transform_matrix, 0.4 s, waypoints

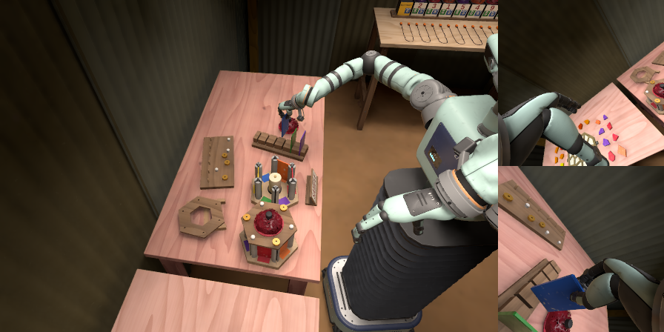R 465 -493 1071, -9 -24 -97, 86 -51 5, 0, tips 13 33 104, 20 46 106, 5 46 105. L 421 341 1530, 0 0 -100, -100 0 0, 81, tips 13 10 103, 18 -89 104, 3 -90 105. Base. Camera 639 583 1987, 0 -66 -76, -100 4 -3
right matrix: 0.503 0.859 -0.094 0.465 0.825 -0.510 -0.244 -0.493 -0.258 0.045 -0.965 1.071; gripper: 0.000; thumb: 0.013 0.033 0.104; index: 0.020 0.046 0.106; middle: 0.005 0.046 0.105
left matrix: 0.001 -1.000 0.003 0.421 -1.000 -0.001 0.001 0.341 -0.001 -0.003 -1.000 1.530; gripper: 0.081; thumb: 0.013 0.010 0.103; index: 0.018 -0.089 0.104; middle: 0.003 -0.090 0.105
base: 0.000 0.000 0.000

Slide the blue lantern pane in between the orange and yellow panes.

right matrix: 0.655 0.743 -0.139 0.483 0.711 -0.668 -0.221 -0.457 -0.257 0.046 -0.965 1.165; thumb: 0.014 0.047 0.099; index: 0.019 0.039 0.103; middle: 0.005 0.041 0.103
left matrix: 0.000 -1.000 -0.001 0.421 -1.000 0.000 0.001 0.342 -0.001 0.001 -1.000 1.529
